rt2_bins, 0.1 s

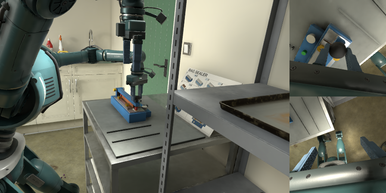R 379 -173 384, 0 0 -100, 0 -100 0, 110. L 508 182 147, 1 -1 -100, -86 -50 0, 40. Base. Camera 224 -765 481, 31 90 -31, 95 -31 5

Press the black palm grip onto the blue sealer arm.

0 128 128 128 128 128 128 0 128 128 128 128 128 128 186 128 128 128
